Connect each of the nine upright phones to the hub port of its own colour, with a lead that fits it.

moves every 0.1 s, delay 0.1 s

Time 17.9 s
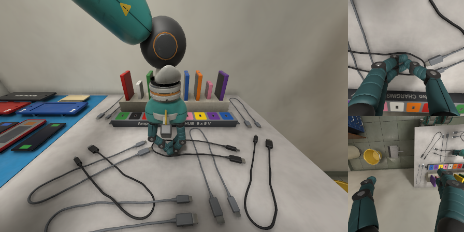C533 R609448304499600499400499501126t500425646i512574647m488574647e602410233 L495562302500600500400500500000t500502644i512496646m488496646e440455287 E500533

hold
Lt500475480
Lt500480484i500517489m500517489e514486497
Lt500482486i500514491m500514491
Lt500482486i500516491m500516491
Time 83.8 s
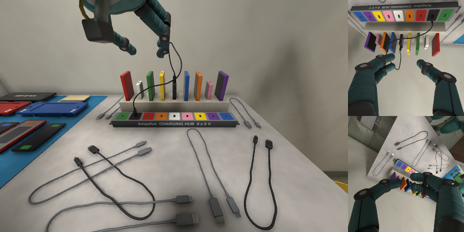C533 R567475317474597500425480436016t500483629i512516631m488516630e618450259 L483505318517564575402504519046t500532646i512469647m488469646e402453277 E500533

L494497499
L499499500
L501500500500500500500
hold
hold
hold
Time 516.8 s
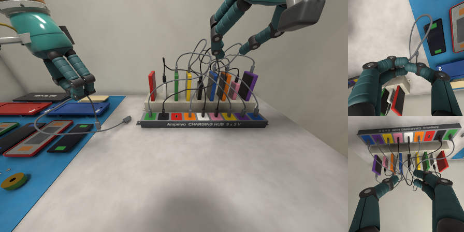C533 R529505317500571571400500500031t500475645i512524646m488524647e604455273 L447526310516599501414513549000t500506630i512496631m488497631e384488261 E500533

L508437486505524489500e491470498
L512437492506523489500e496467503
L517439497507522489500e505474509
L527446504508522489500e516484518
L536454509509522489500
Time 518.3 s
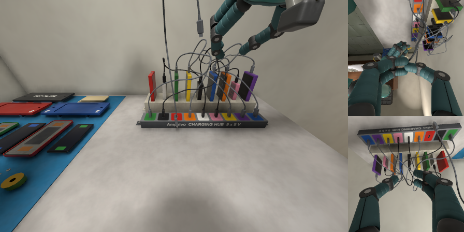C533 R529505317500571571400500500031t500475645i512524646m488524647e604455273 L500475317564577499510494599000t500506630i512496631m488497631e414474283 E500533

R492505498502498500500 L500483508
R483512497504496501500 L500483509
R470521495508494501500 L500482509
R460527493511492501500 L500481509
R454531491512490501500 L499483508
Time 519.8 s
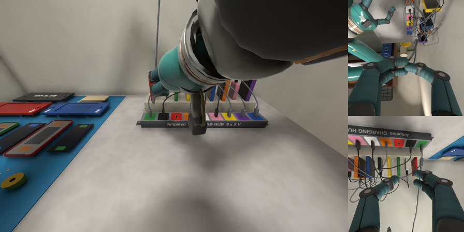C533 R500523312482550585402500479031t500475645i512524646m488524647e581476284 L501458326564577499510492599000t500506630i512496631m488497631e423460286 E500533

hold
hold
hold
hold
hold
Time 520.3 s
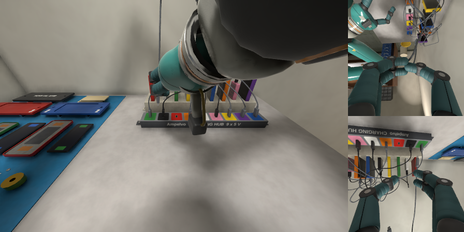C533 R501523312482550585402500479031t500475645i512524646m488524647e581476284 L501458326564577499510492599000t500506630i512496631m488497631e423460286 E500533

hold
hold
hold
hold
hold
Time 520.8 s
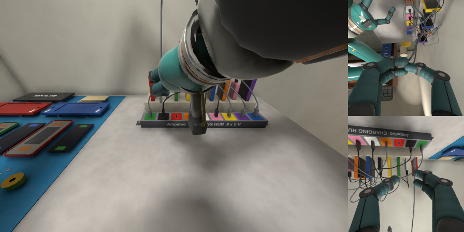C533 R501523312482550585402500479031t500475645i512524646m488524647e581476284 L501458326564577499510493599000t500506630i512496631m488497631e423460286 E500533

hold
hold
hold
hold
hold
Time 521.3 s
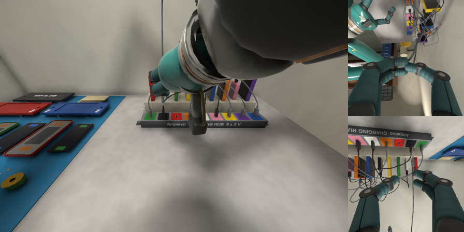C533 R501523312482550585402500479031t500475645i512524646m488524647e581476284 L501458326564577499510492599000t500506630i512496631m488497631e423460286 E500533

hold
hold
hold
hold
hold
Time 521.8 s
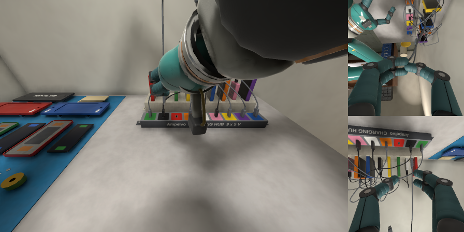C533 R501523312482550585402500479031t500475645i512524646m488524647e581476284 L501458326564577499510492599000t500506630i512496631m488497631e423460286 E500533

hold
hold
hold
hold
R497504502500501500500
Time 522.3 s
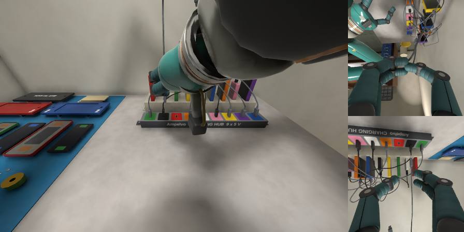C533 R501523312482550585402500479031t500475645i512524646m488524647e581476284 L501458326564577499510492599000t500506630i512496631m488497631e423460286 E500533

R493509506500502500500
R488516513500503500500
R485520520500504499500
R485521525500504499500
R488518526500504500500
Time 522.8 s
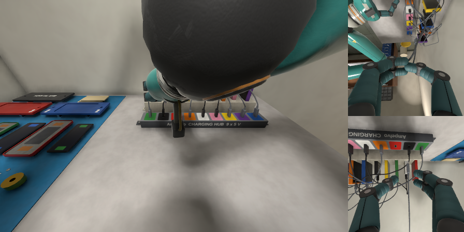C533 R495531319487550585401501484031t500475645i512524646m488524647e575481284 L501458326564577499510493599000t500506630i512496631m488497631e423460286 E500533

R492513521500504500500
R496507515
R499503508500501500500
hold
hold
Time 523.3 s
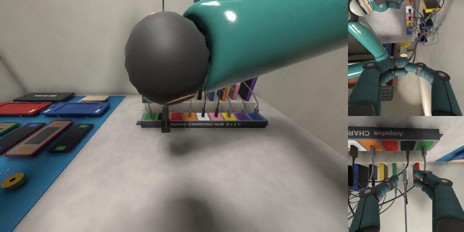C533 R492536328491550586401501489031t500475645i512524646m488524647e569484285 L501458326564577499510492599000t500506630i512496631m488497631e423460286 E500533

hold
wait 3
R500500502t500505500i500495500m500495500
R501500504
Rt500505500i500495500m500495500e500496501
Rt500505500i500495500m500495500
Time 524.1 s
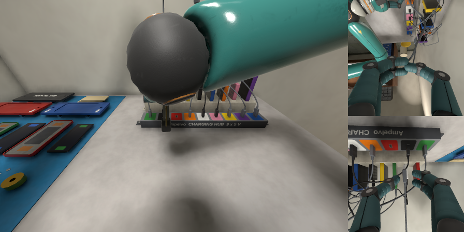C533 R493536328491550586401501489023t500479645i512520646m488520647e570484285 L501458326564577499510493599000t500506630i512496631m488497631e423460286 E500533

Rt500505500i500495500m500495500
Rt500505500i500495500m500495500
Rt500505500i500495500m500495500
Rt500505500i500495500m500495500
Rt500505500i500495500m500495500
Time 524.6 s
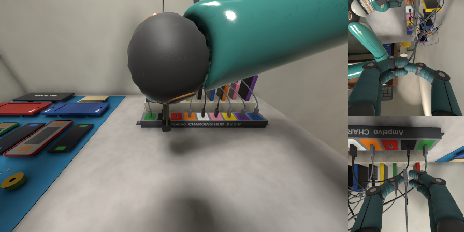C533 R493536328491550586401501489009t500487645i512513647m488513647e570483285 L501458326564577499510492599000t500506630i512496631m488497631e423460286 E500533

Rt500505500i500495500m500495500
Rt500506497i500495498m500495498
Rt500520489i500485492m500484492
Rt500531479i500475486m500475486
Rt500534476i500473484m500472483
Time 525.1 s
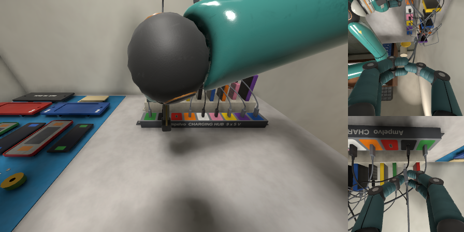C533 R493536328491550586401501489002t500490645i512509646m488510647e570483285 L501458326564577499510492599000t500506630i512496631m488497631e423460286 E500533

hold
Rm500472484
hold
Ri500473485
Rt500528482i500476488m500476487
Rt500523486i500481490m500480490
R501501500 L500501500499499500500
R504502502501500502500 L498503500496495500500
R509505503502500504500 L495506500491489500500
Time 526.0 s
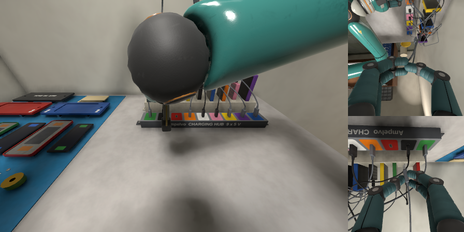C533 R493536328491550586401501489001t500491644i512509646m488510646e570483285 L501458326564577499510493599000t500506630i512496631m488497631e422460286 E500533

R515511505503499507500 L491511501485481501500
R519517508504499510500 L488516501479474501500e485506496
R518522510503500510500 L485518501475470501500
R513523510503500508500 L484518501473468501500
R507520507 L484520501472467501500
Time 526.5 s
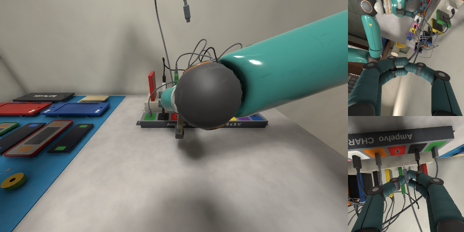C533 R500543332484544588401488488001t500491644i512509646m488510646e580490281 L496464326563578500472522593000t500506630i512496631m488497631e416464284 E500533

R503514505501499502500 L485520500473467501500
L484519500473466501500
R501502500 L484519501473466501500
R500500500 L484519501474466501500
L485520501474466502500e484505493
